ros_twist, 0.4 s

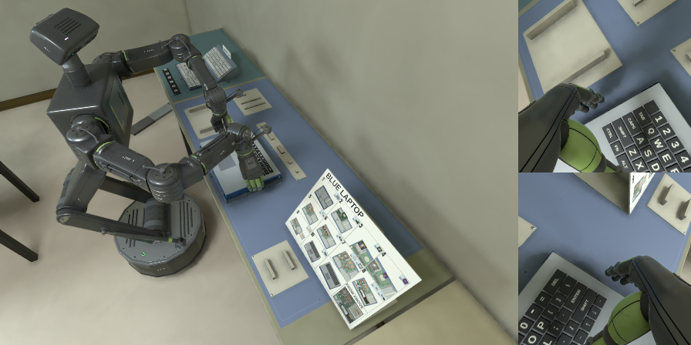R 563 -253 875, 1 42 -91, 26 -88 -41, 96, tips 15 -13 123, 21 106 124, 4 106 125, -12 107 121, -28 105 102. L 498 1 874, 23 -36 -90, 24 -88 41, 96, tips 15 13 123, 22 -106 124, 4 -106 125, -12 -107 122, -28 -104 102. Base. Camera 461 -955 1737, 11 63 -77, 98 -19 -2

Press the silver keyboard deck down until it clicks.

right_twist: {linear: {x: 0.001, y: 0.002, z: 0.051}, angular: {x: -0.01, y: 0.02, z: -0.02}}
right_gripper: {position: 0.096}
right_thumb: {thumb_x: 0.000, thumb_y: 0.000, thumb_z: 0.000}
right_index: {index_x: 0.000, index_y: 0.000, index_z: 0.000}
right_middle: {middle_x: 0.000, middle_y: 0.000, middle_z: 0.000}
right_ring: {ring_x: 0.000, ring_y: 0.000, ring_z: 0.000}
right_little: {little_x: 0.000, little_y: 0.000, little_z: 0.000}
left_twist: {linear: {x: -0.001, y: -0.009, z: 0.052}, angular: {x: -0.01, y: 0.04, z: -0.02}}
left_gripper: {position: 0.096}
left_thumb: {thumb_x: 0.000, thumb_y: 0.000, thumb_z: 0.000}
left_index: {index_x: 0.000, index_y: 0.000, index_z: 0.000}
left_middle: {middle_x: 0.000, middle_y: 0.000, middle_z: 0.000}
left_ring: {ring_x: 0.000, ring_y: 0.000, ring_z: 0.000}
left_little: {little_x: 0.000, little_y: 0.000, little_z: 0.000}
cmd_vel: {linear: {x: 0.000, y: 0.000}, angular: {z: 0.000}}
